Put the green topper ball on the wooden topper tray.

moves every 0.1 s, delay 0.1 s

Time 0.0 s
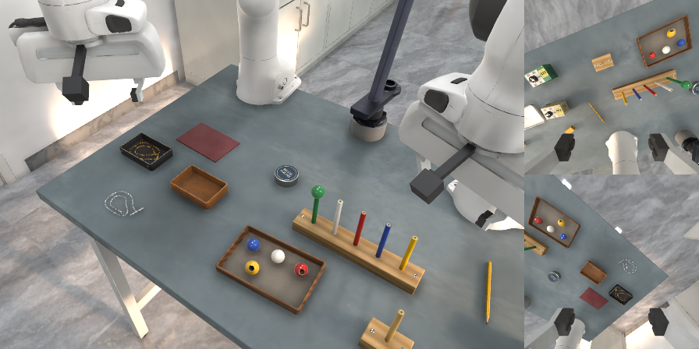C544 R442592387503600497400503494080e441544509 L566600340494600498443498582080e667521404

hold
L498501503
L496503509500501501500
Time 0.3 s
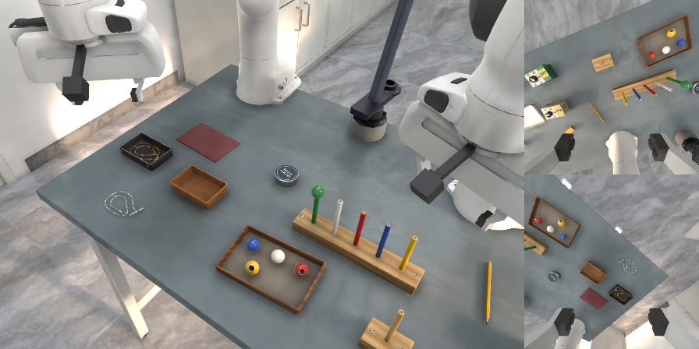C544 R442592387503600497400503494080e441544509 L565600341494600498443498582080e667521404

L491508519499502502500
L486512529498504504500
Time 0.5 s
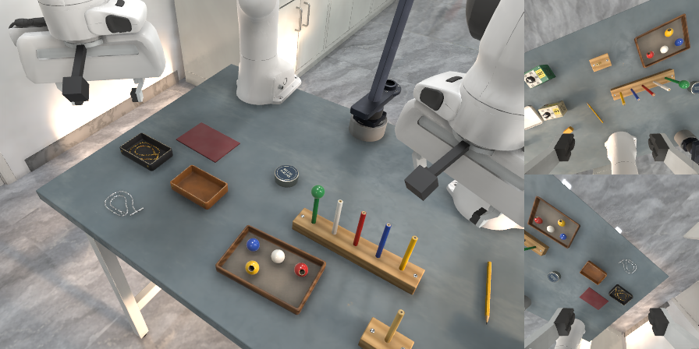C544 R442592387503600497400503494080e441544509 L564601343493600498444498583080e667521404

L482516537498505505500
L480518542498505505500
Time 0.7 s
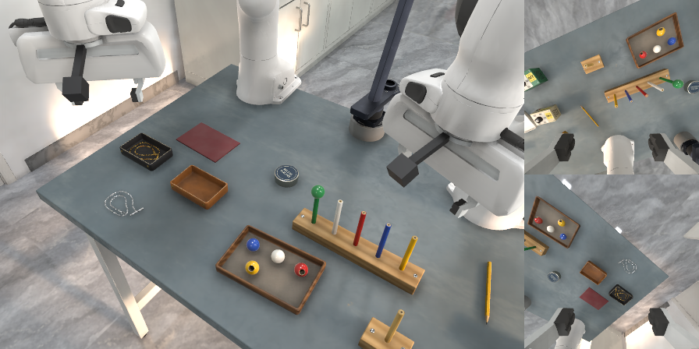C544 R442592387503600497400503494080e441544509 L561604351490599497447497585080e668521404

L479520544497506505500
L478521543497506506479
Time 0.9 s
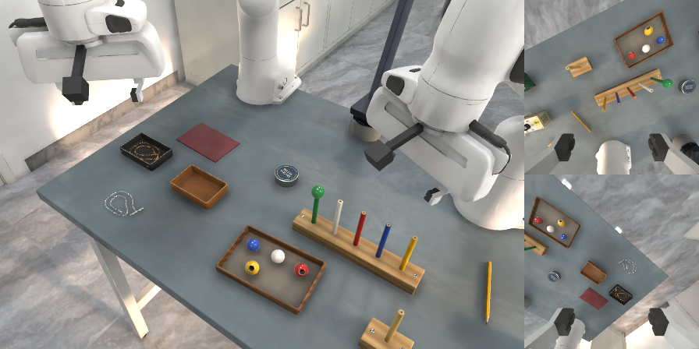C544 R442592387503600497400503494080e441544509 L556608360487599495450497587080e669522404

L478523542497506506500
L477525541497506506476
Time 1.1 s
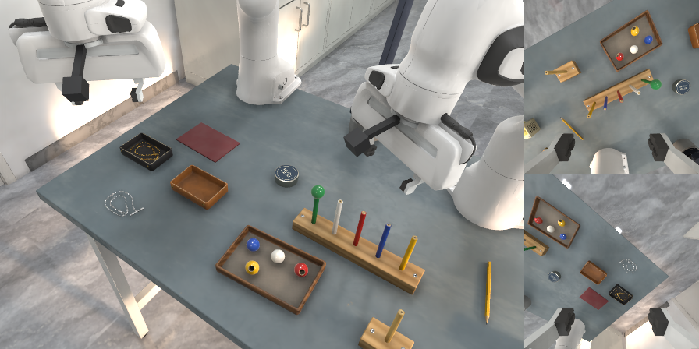C544 R442592387503600497400503494080e441544508 L551613370482598493454498589080e667521403

L477528539497506506500
L477530537497506506500
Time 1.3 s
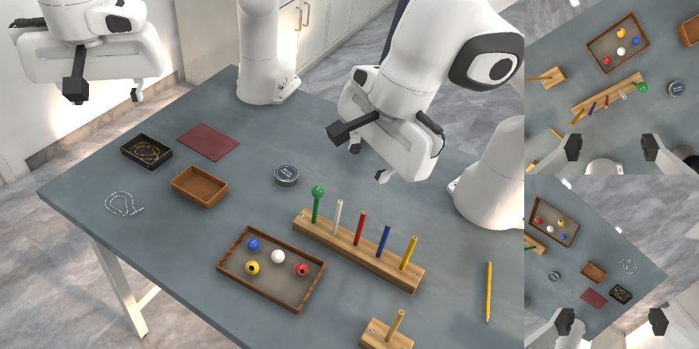C544 R442592387503600497400503494080e441544509 L546619379478597492458499591057e662519403

L478532531497506506500
L480533523497505506500
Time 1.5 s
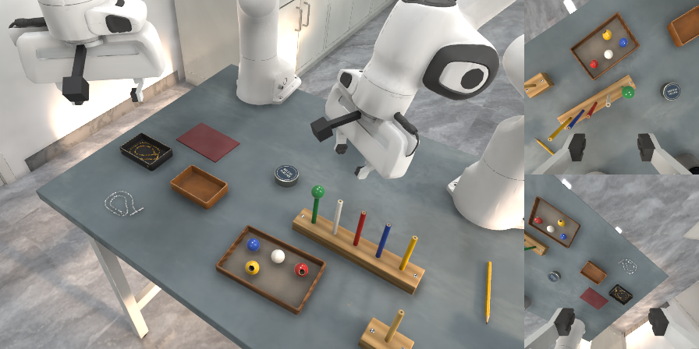C544 R442592387503600497400503494080e441544508 L541626387474596490462499593056e653516403

L485529514498504504500
L490521506499503503500
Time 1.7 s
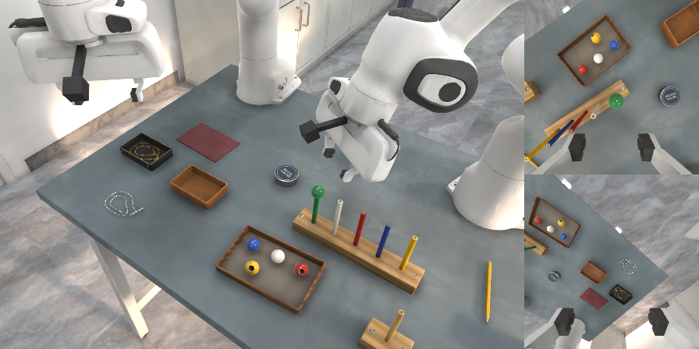C544 R442592387503600497400503494080e441544508 L537633391471595489465500594056e641514404

L495512501
hold
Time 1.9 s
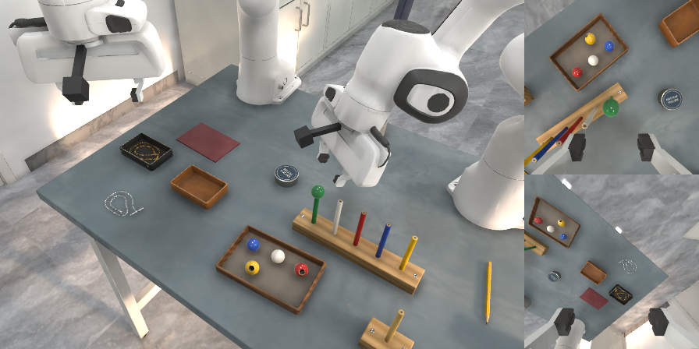C544 R442592387503600497400503494080e441544508 L536637392469594489467501594056e633514405

L499500500
hold
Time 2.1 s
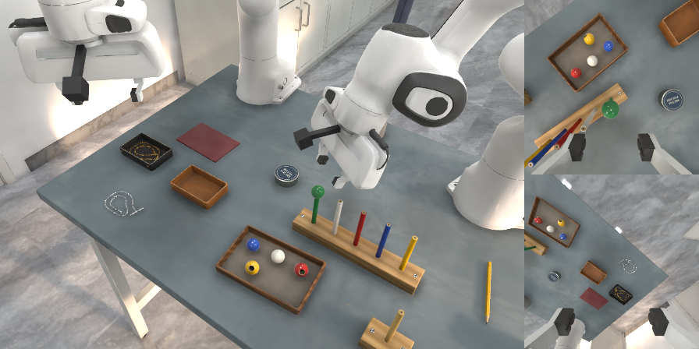C544 R442592387503600497400503494080e441544509 L535637392468594489467500594056e631514405

hold
hold
L498507498
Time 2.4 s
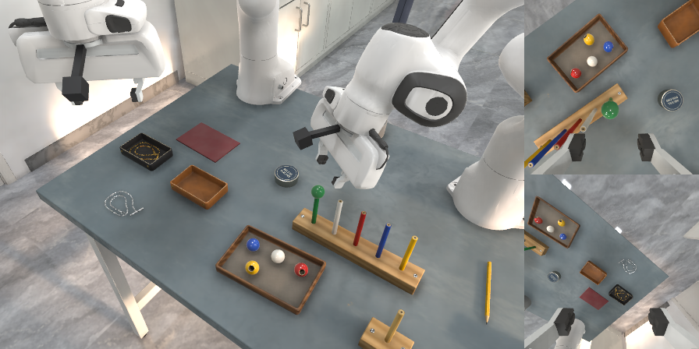C544 R442592387503600497400503494080e441544509 L535637392468594489467500594056e631514405

L495513497
L493518495
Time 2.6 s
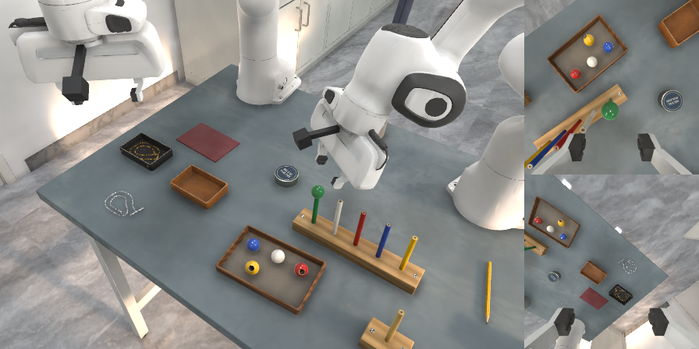C544 R442592387503600497400503494080e441544509 L535638392468594489467500594056e629514405

L492520495
L493519496
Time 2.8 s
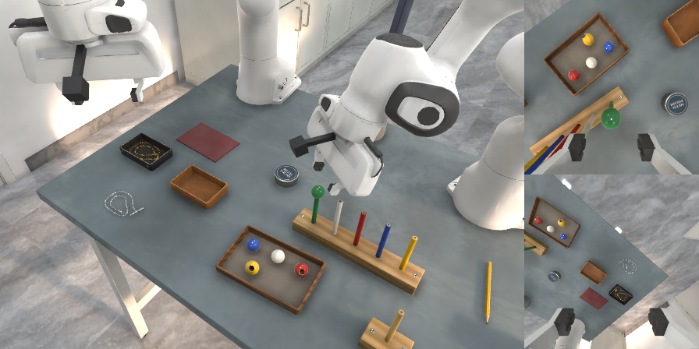C544 R442592387503600497400503494080e441544509 L533642391468594489467500594056e623515404

L495515497
L497510498
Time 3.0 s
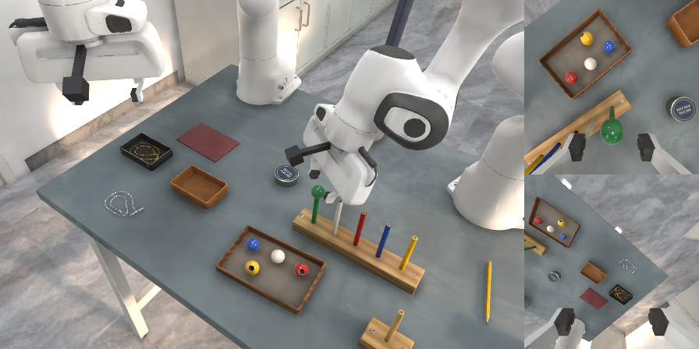C544 R442592387503600497400503494080e441544509 L532646390469594488467501594056e616516401

L499506498
hold
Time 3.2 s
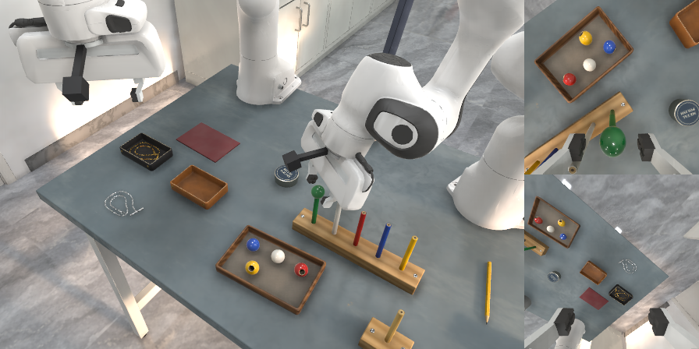C544 R442592387503600497400503494080e441544509 L531649390468594489467500594056e612517399

L500501500
hold
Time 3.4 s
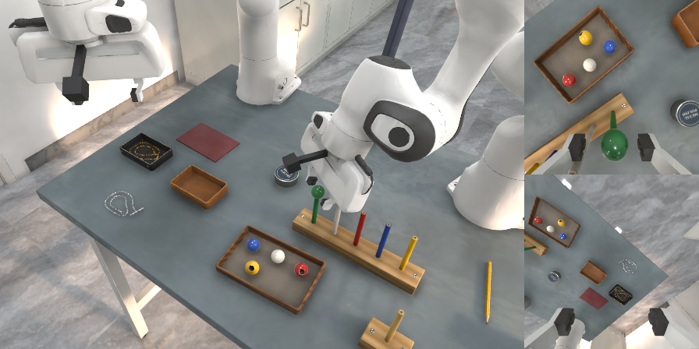C544 R442592387503600497400503494080e441544509 L531649389468594489467500594056e611517399

L500500500500500500460
L500500500500500500460
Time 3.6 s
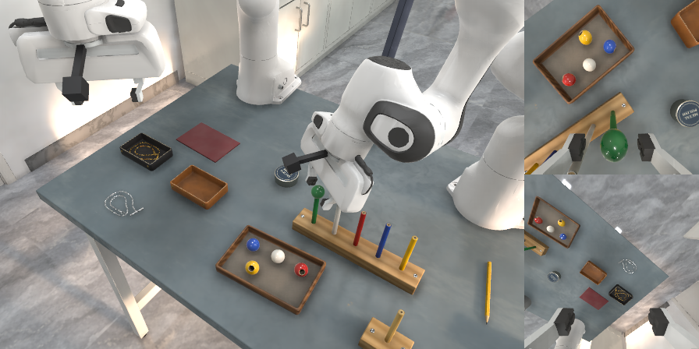C544 R442592387503600497400503494080e441544509 L531649390468594489467500594056e611517399

L500500500500500500460
L500500500500500500460
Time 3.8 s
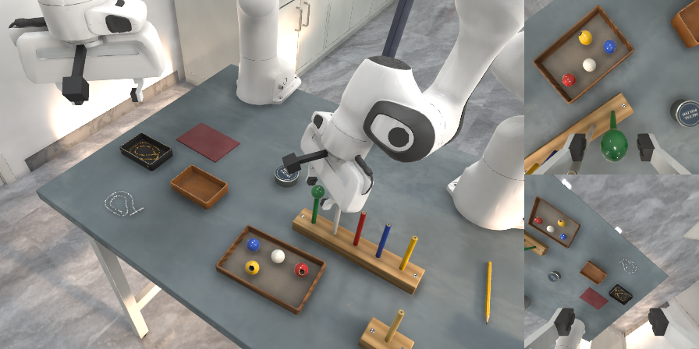C544 R442592387503600497400503494080e441544509 L531649389468594489467500594048e611517399

L500500500500500500466
hold
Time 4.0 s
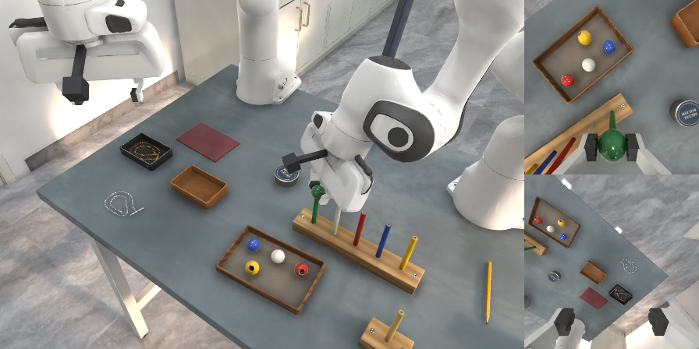C544 R442592387503600497400503494080e441544509 L531649390468594489467500595027e611518399

hold
hold
L500494499
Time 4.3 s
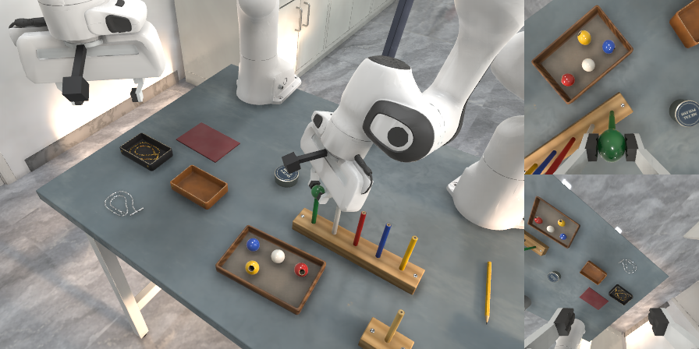C544 R442592387503600497400503494080e441544509 L531649390468594489467500594027e611518399

L499488499
L500482498
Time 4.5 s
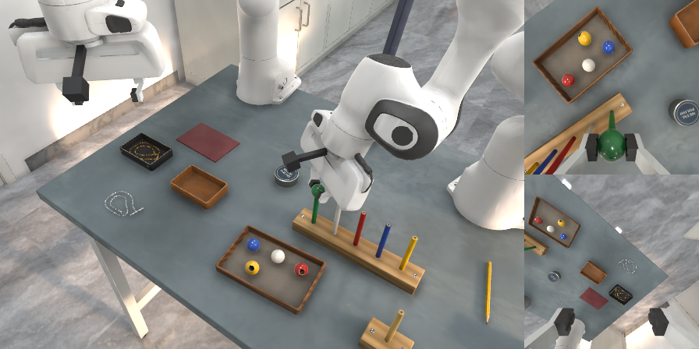C544 R442592387503600497400503494080e441544509 L530648390468594489467500595027e612517399

L500478498
L496474490499497500500
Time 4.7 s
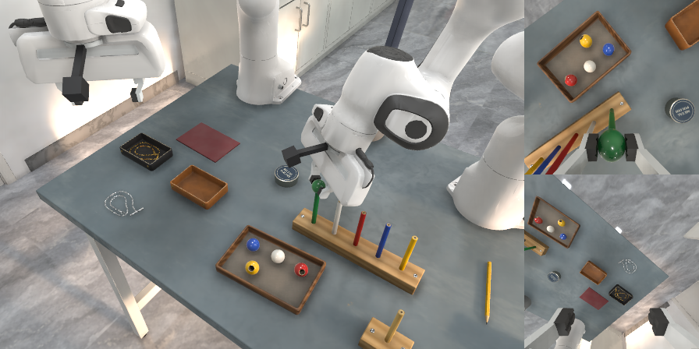C544 R442592387503600497400503494080e441544509 L530644389468594489467500595027e617516402

L491472482499493500500
L484478470499490500500
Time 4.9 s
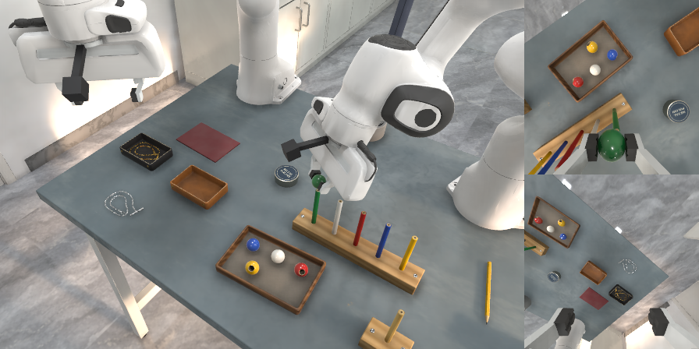C544 R442592387503600497400503494080e441544509 L529638387468594488465500593027e622515404

L480489462499488500500
L478500457499486501500
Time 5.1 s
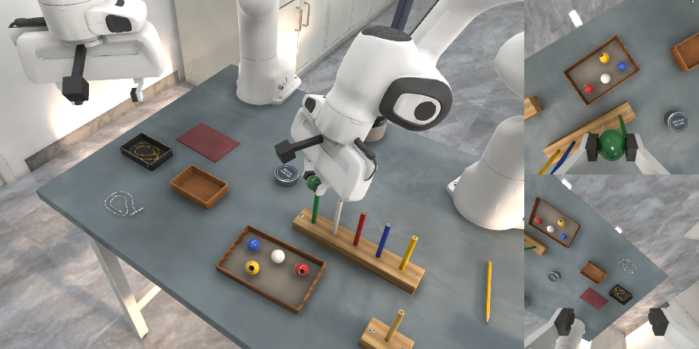C544 R442592387503600497400503494080e441544509 L525634379470594485457501590027e625514404

R500500500 L477507458499486502500
L480518461498486502500
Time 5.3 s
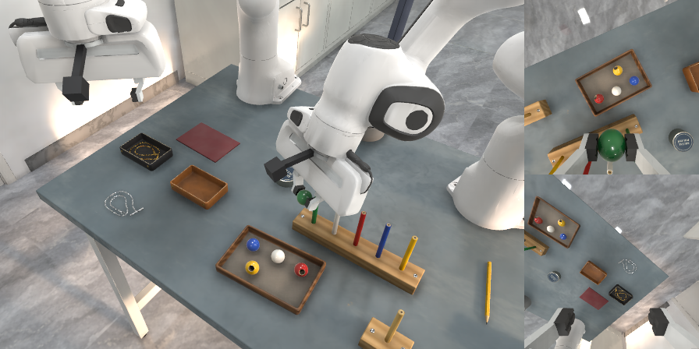C544 R442592387503600497400503494080e441544509 L520635370471594481447501585027e619515402

L482528466498486502500
L487538474498486503500
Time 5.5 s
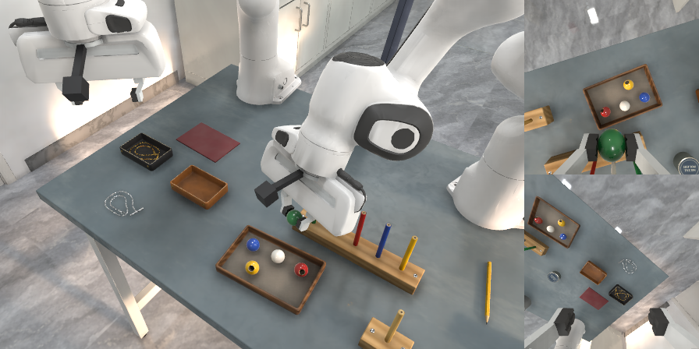C544 R442592387503600497400503494080e441544509 L516639361473593476437502578027e611518398

L491544483498487503500e452523492
L495545491499489503500e452525503
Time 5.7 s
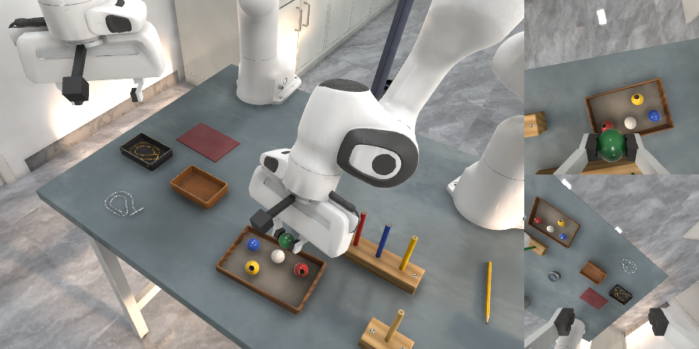C544 R442592387503600497400503494080e441544509 L513648356474592472429501570027e602522394

L498542496499491502500
L500532499499495501500
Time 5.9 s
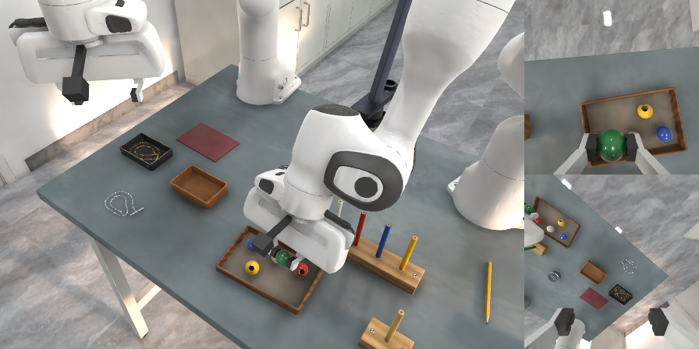C544 R442592387503600497400503494080e441544509 L512658354475592470423500564027e591527394

L500520501
L500509500
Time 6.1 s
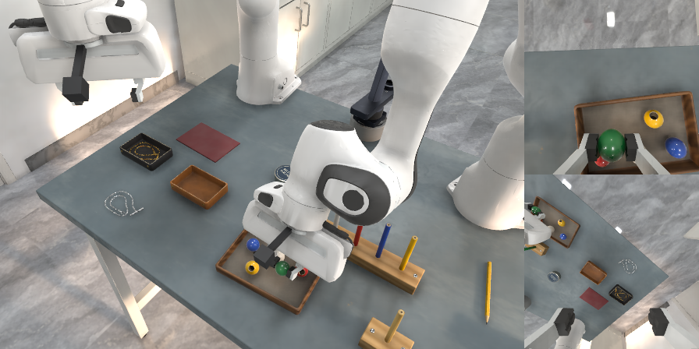C544 R442592387503600497400503494080e441544508 L512664354475591468421500562027e583533397

L501504500
hold
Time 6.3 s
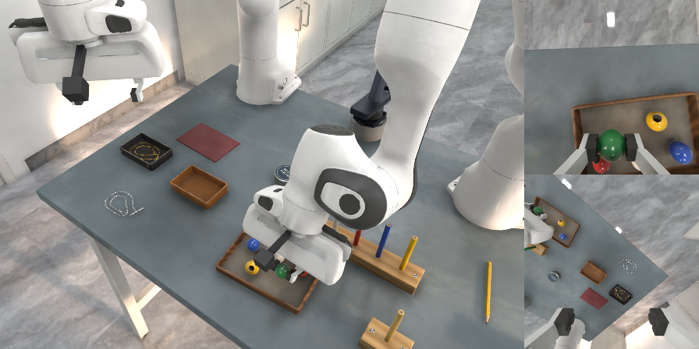C544 R442592387503600497400503494080e441544509 L512666354475591468422500562027e581534398

hold
L500506500
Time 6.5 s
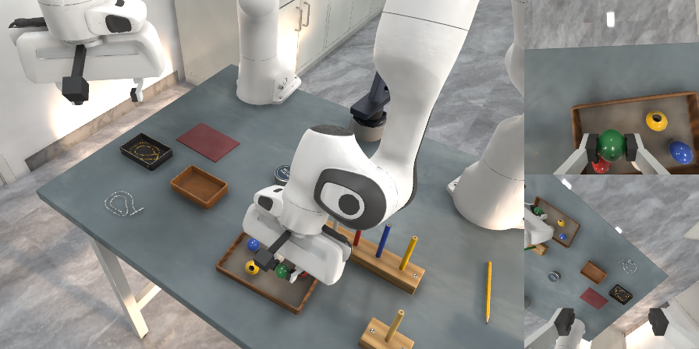C544 R441592387503600497400503494080e441544509 L512666354475591468422500562027e580535398

L499512501
L500516501
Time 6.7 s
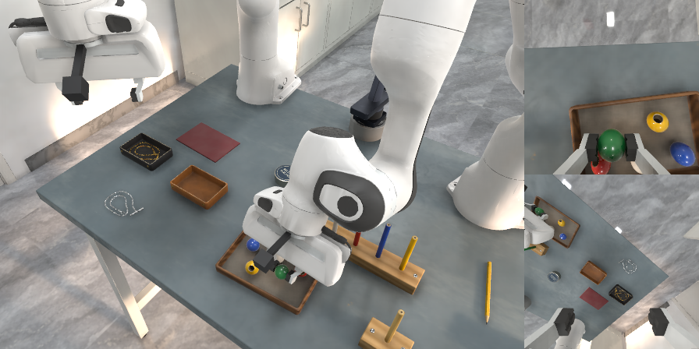C544 R442592387503600497400503494080e441544509 L512668354475592469422500562027e579535398

L499516501
L499514500
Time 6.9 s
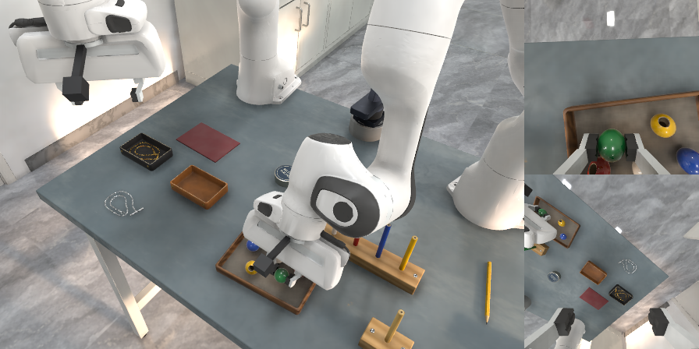C544 R442592387503600497400503494080e441544509 L512671355475592469421500562027e576539400

L499510500
L500507500
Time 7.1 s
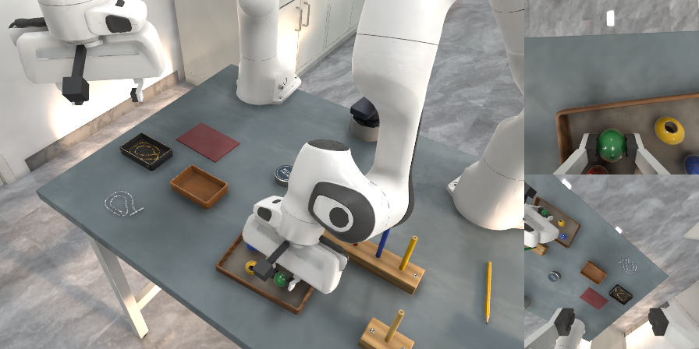C544 R442592387503600497400503494080e441544508 L512674355475592469422500562027e573542403

L500505501
hold
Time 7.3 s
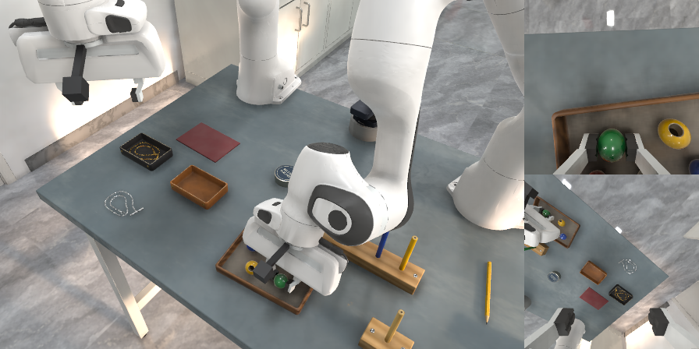C544 R442592387503600497400503494080e441544509 L512676355475592469422500562027e571544404

L500502500
L500501500
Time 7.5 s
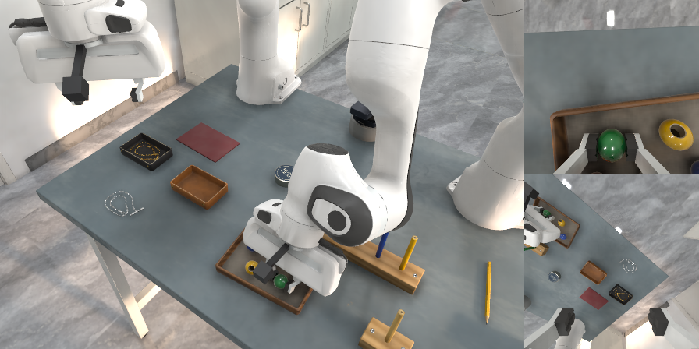C544 R442592387503600497400503494080e441544509 L512676355475591468422500562027e570545405

hold
hold
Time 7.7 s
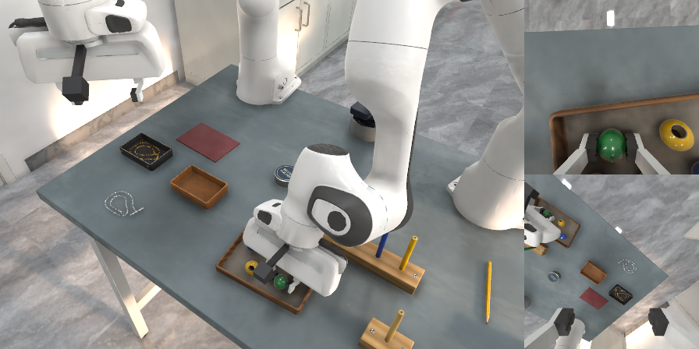C544 R442592387503600497400503494080e441544509 L512676355475592468422500562027e570545405

hold
L500500500500500500513
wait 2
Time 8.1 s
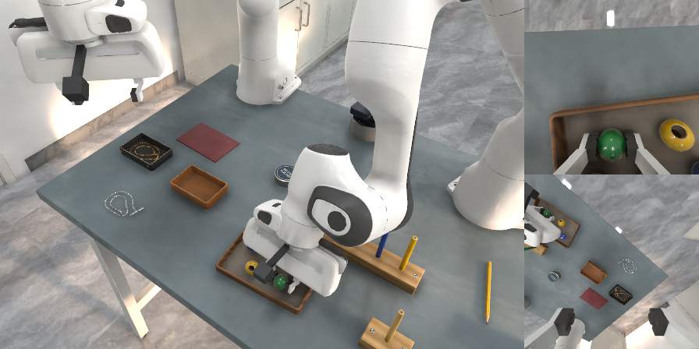C544 R442592387503600497400503494080e441544509 L512676355475592468422500562027e570545405

hold
L500499500
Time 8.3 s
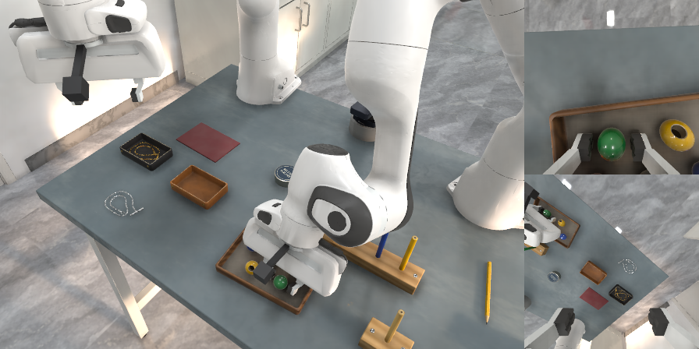C544 R442592387503600497400503494080e441544509 L512676355475592468422500562040e570545405

L500495500
L500489500
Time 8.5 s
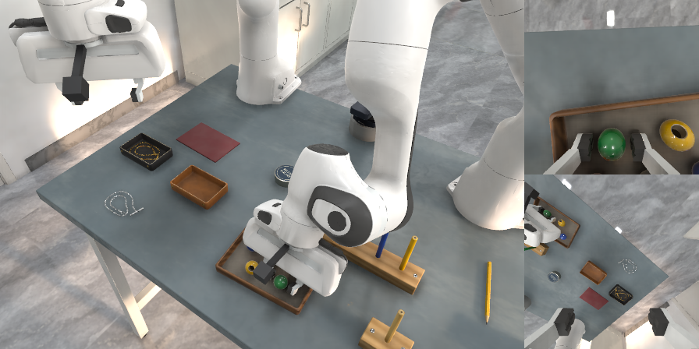C544 R442592387503600497400503494080e441544509 L512676355475592468422500562040e570545405

L500478500
L500468500500500500529
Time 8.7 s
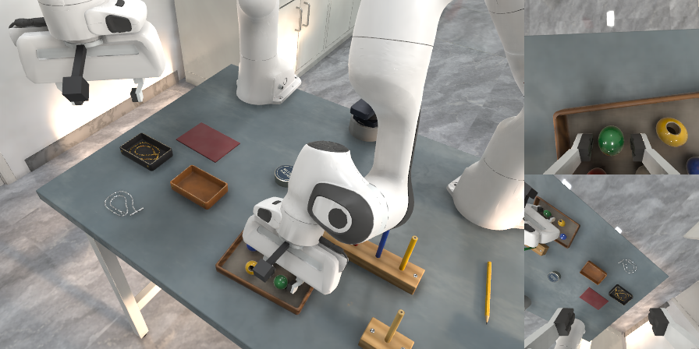C544 R442592387503600497400503494080e441544509 L512674355475591468422500562040e572542404

L501459501
L503455503500499500540
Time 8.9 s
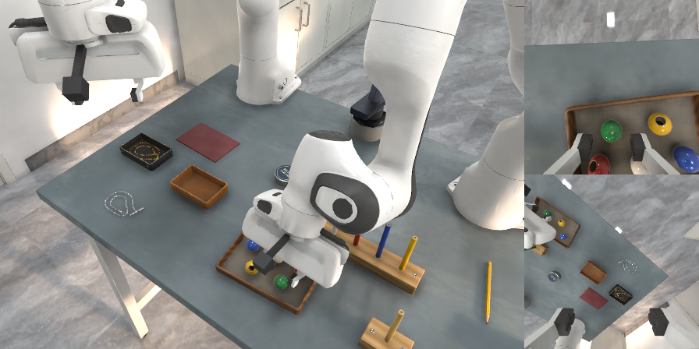C544 R442592387503600497400503494080e441544509 L511667355475591468422500562040e579536399

L504453505
L506455507
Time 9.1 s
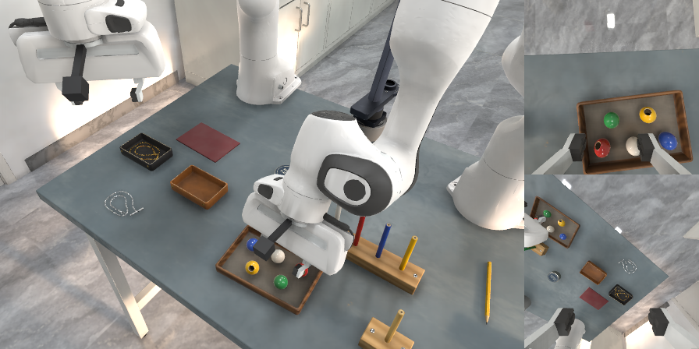C544 R442592387503600497400503494080e441544509 L512657355475591467421500562062e590528396

L506460508
L506467508
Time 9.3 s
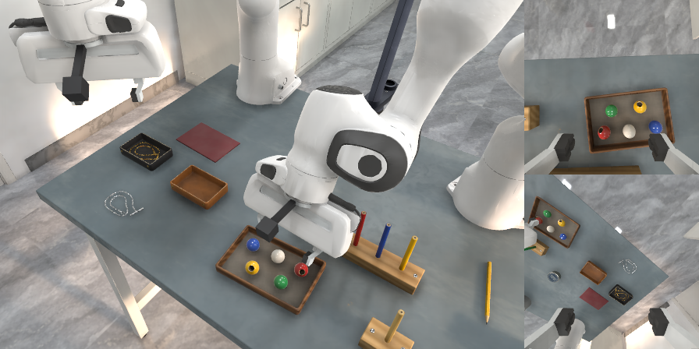C544 R442592387503600497400503494080e441544509 L513646357475591467421500562080e600522396

L505477506
L503486504
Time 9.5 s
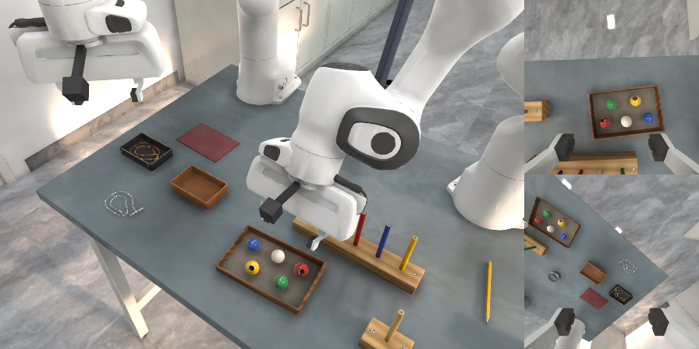C544 R442592387503600497400503494080e441544509 L515639359475591468421500562080e608519397

L501494502
hold
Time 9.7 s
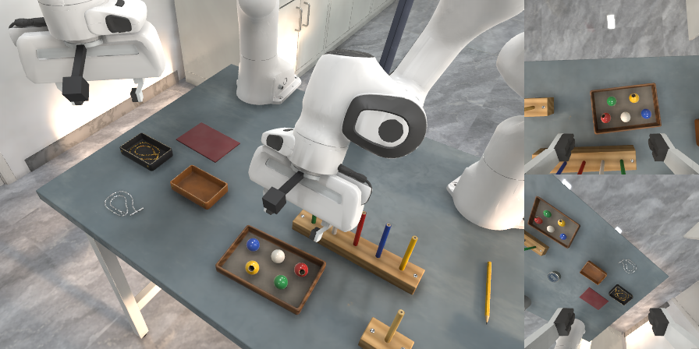C544 R442592387503600497400503494080e441544509 L516635360475591468421500562080e611518398

hold
hold
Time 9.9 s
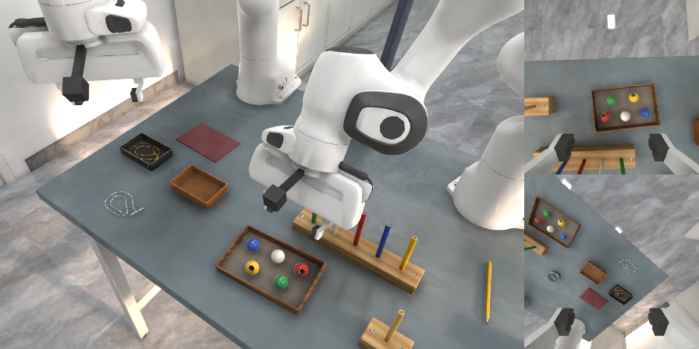C544 R442592387503600497400503494080e441544509 L516635360475591468421500561080e612517398

hold
hold
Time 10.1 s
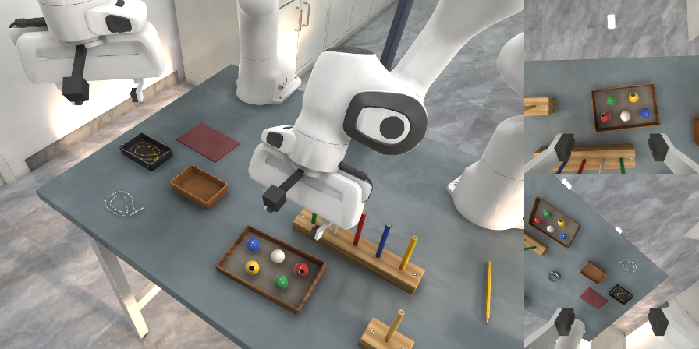C544 R442592387503600497400503494080e441544509 L516635360475591468421500561080e612517398

hold
hold
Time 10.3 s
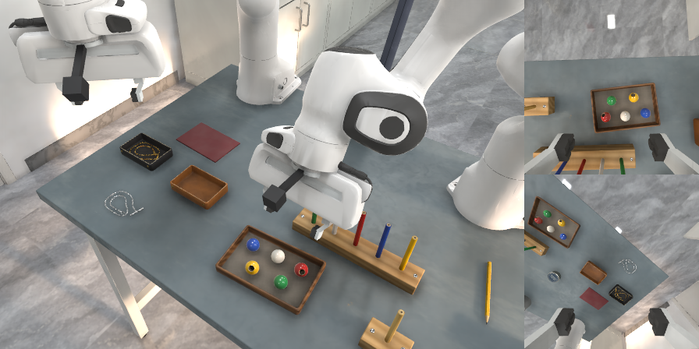C544 R442592387503600497400503494080e441544509 L515635360475591468421500561080e612517398

hold
hold
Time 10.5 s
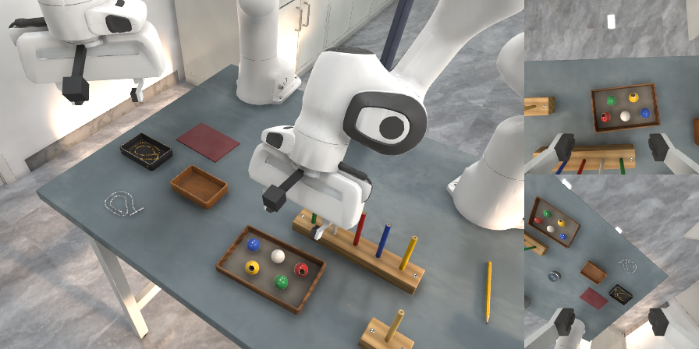C544 R442592387503600497400503494080e441544509 L515635360475591468421500561080e612517398

done
